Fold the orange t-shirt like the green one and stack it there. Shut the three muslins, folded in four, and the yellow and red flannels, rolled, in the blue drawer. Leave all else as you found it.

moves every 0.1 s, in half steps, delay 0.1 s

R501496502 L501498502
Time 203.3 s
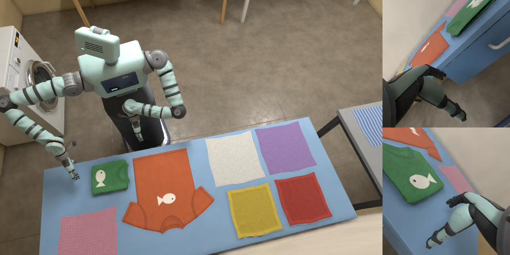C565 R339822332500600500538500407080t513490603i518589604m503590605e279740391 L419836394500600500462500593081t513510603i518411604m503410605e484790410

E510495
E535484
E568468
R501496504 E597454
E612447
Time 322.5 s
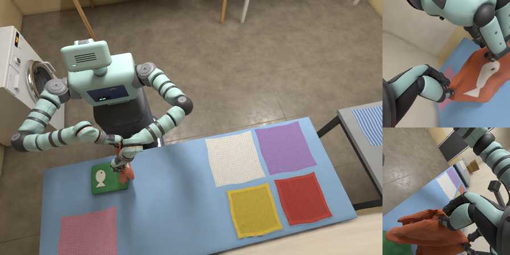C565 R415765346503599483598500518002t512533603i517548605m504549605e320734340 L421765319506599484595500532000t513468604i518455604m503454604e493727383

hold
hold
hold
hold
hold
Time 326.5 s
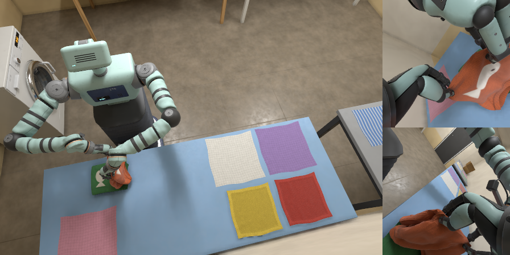C565 R395788343512598487598490516002t512534603i517548605m504549605e295752349 L401788315511598486594494533000t513468604i518455604m503454604e477737371

R492504500
L500498502
hold
hold
R501498502
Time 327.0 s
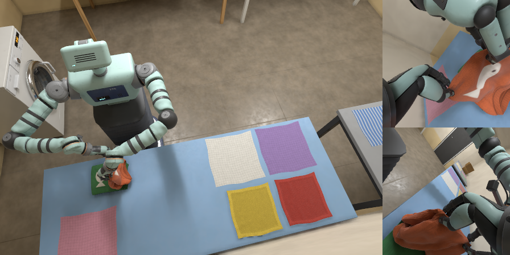C565 R393789342513598487598489516002t512534603i517548605m503549605e293753350 L400790315512598487594493534000t513468604i518455604m503454604e475737370

hold
hold
R501498504
hold
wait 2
R496504501500500498500 L494502501
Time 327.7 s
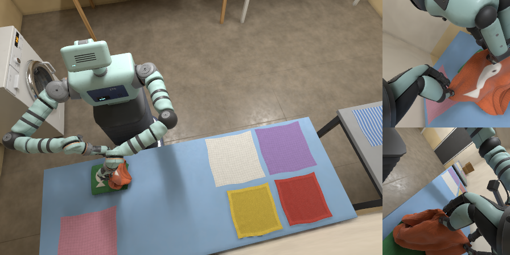C565 R394790342513598487598489516002t512534603i517548605m503549605e293753350 L400790315512598487594493534000t513468604i518455604m503454604e475737370

R486510499 L486510499
R476518497503500497500 L478518499500500498500
R472524496503498495500 L472522498501498496500
R468526495501498494500 L468526495501498496500e460508487
R468524495501500494500 L468526495
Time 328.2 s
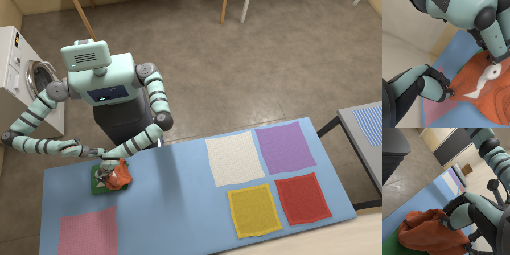C565 R387796341517598489597485517002t512534603i517548605m503549605e286757355 L393795313514598488593491534000t513468604i518455604m503454604e468739368

R470526495503500495500 L470526497500498498500
R470526495503500495500 L470526497501498496500
R470526495501500494500 L470526495501498496500
R470528495501500494500 L470526495
R470528495501500494500 L472528498500498498500
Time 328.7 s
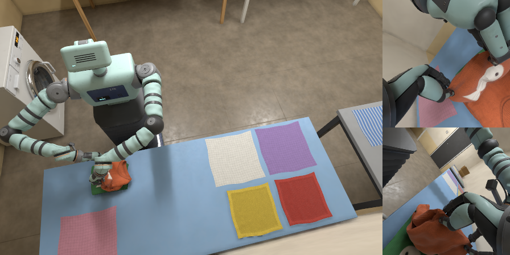C565 R379804339523597491596479517002t512534603i517548605m503549605e279761363 L384804312517598490593488535000t513468604i518455604m503454604e457744365

R472528496501500496500 L472528498501498496500
R472528496501500496500 L472526496499498496500
R472528496501500494500 L472526496499500496500
R472528498501500494500 L472526498499500496500
R472528496501500494500 L472528498499498496500
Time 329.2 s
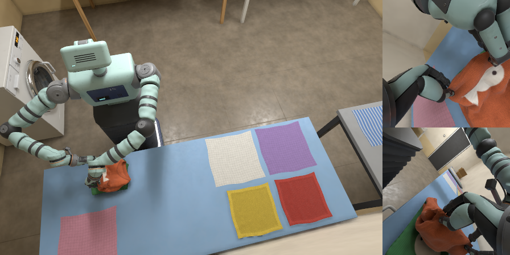C565 R370812337528596492595473516002t512534602i517548605m503549605e274765370 L376812310521597491592483536000t513468604i518455604m503454604e445749365

R472530496502500492500 L472530496
R474530496502500492500 L474530496501498496500
R474530496502500492500 L476530497499496494500
R476530497502500492500 L476528499499496494500
R482526498500502492500 L480524499
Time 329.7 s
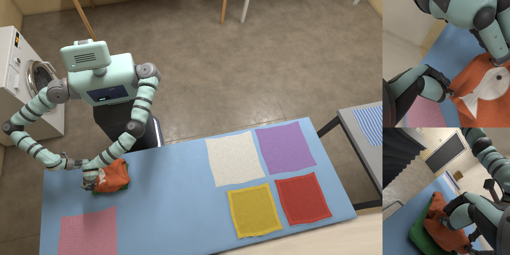C565 R363821335536593494593466516002t512534602i517548605m503549605e271772376 L369821308526596492590479539000t513468604i518455604m503454604e431756367

R488518499 L488516499499500498500
R493508503500500498500 L496506501
hold
hold
hold
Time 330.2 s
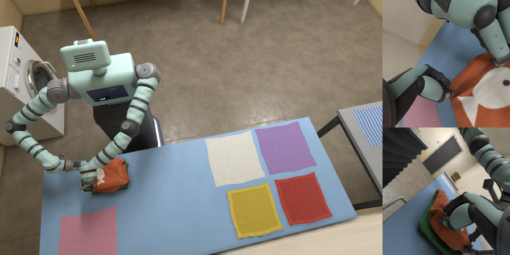C565 R361824335538592494592463515002t512534602i517548605m503549605e271775378 L367824307527596492589478539000t513468604i518455604m503454604e427758369

hold
L503496505
L505496505
hold
hold
hold
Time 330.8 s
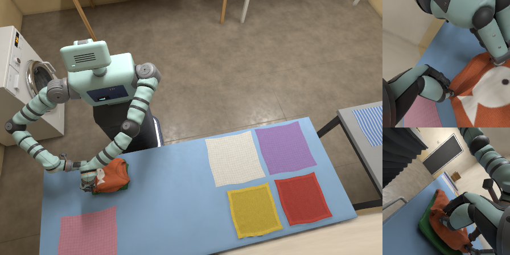C565 R361824335538592494592463515002t512534602i517548605m503549605e271775378 L367824308527596492589478539000t513468604i518455604m503454604e428758368

R500502502 L499502504
R498508502t505527486i499480490 L497508503
R498506502t503518492i499486494m501494497 L497504503500498500500t503478490i498511495m500504498
Rt501501499i500500499m500503499 Lt501497498i499497500m500495500
Rt501488502i501509500m500509500 L503498505500500500500t500511501i500488501m500488501
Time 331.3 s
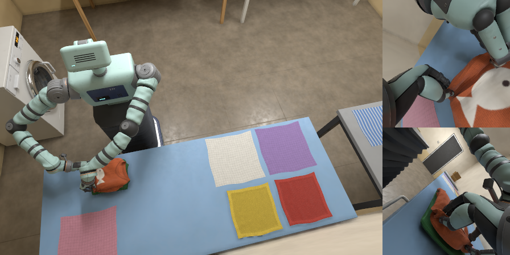C565 R360826335538592494592463515003t512534603i517549605m504550605e271776379 L366825308528596492589478540001t512467604i517454604m503453604e426759369

Rt501485502i501511500m500509500 Lt501514501i501487501m500487501
Rt501484502i501511501m500508501 Lt500515501i501488501m500490501
Rt500491500i500505500m500503500 Lt500508500i500495500m500496500
Rt500498500i500501500 Lt500502500i500499500
R500494502i500498500 L501494502i500501500
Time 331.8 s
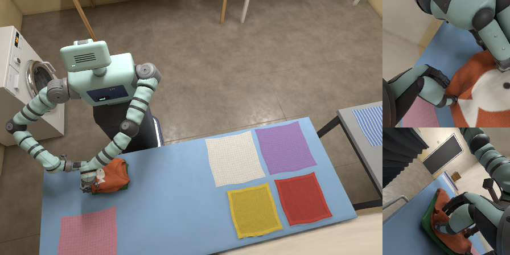C565 R360826335538592494592463515028t513518604i518560605m503559605e271776379 L367826308528596492589478539028t513481604i518440605m503441605e426759369

R498484502500500502500 L498484502500500502500t500499500
R496474501499500504500t500502500i500501500 L495472503499500504500t500501500i500499500m500499500
R494462501498500508500t500501500i500501500 L495460503498500508500t500501500i500499500
R494454501497500512500t500499500i500502500m500501500 L495452503497500514500
R498448501496500516500m500502500 L497448503496500516500t500501500i500499500m500499500e533472489
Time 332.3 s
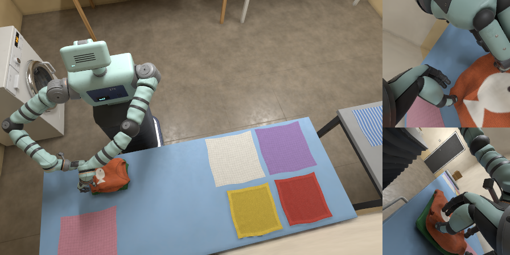C565 R359818334533594493594468516027t513520604i518560605m503559605e269768377 L365818307522597491590484540028t513481604i518440605m503440605e430756367

R501448502496500516500t500498500 L501448502496500516500e535470492
R501466502498500510500 L503466503498500510500
R501486502 L503486505499500504500
hold
hold
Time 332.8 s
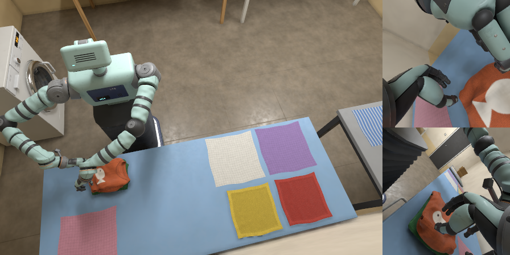C565 R358812334526596491596476516030t513518604i518561605m503561605e269761375 L365811307515598489591491540030t513482604i518439605m503439605e435751366

R505494497501506504500 L516496500502494502500
R510490490505512507500 L536494494503488505500
R517488481506520510500 L556492488502480509500
R520488476507526512500 L569492487504474511500
R521488472507530514500 L575492486504472509500
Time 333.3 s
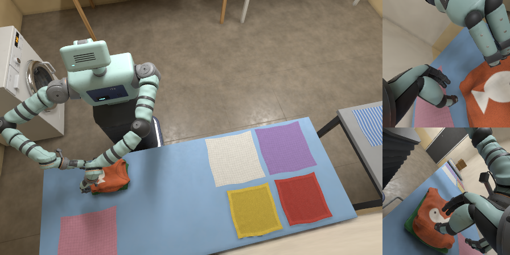C565 R361810330518598493598482501030t513518604i518561605m503561605e271759371 L375810305510599493585495552030t513482604i518439605m503439605e446749365

R519488470507530514500 L575494486504470509500
R520490468507530512500 L573494486504470509500
R521492464508532512500 L573494484505470507500e546486504
R525492463506532510500 L575494485505470507500
R525494461506532510500 L575494485503470507500
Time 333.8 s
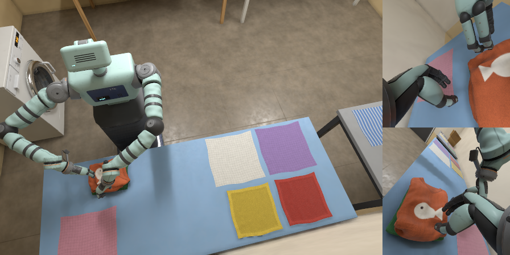C565 R366809320505600497596495471030t513518604i518561605m503561605e279757362 L395810300503600499567499574030t513482604i518439605m503439605e462745366

R525496461505532507500 L575496485501470504500
R524496456503534505500 L577498485501470504500
R525496454502534502500 L577498485502468502500
R527496453500534502500 L576496483500468500500
R528500449500534502500 L575500485500470500500e521490507
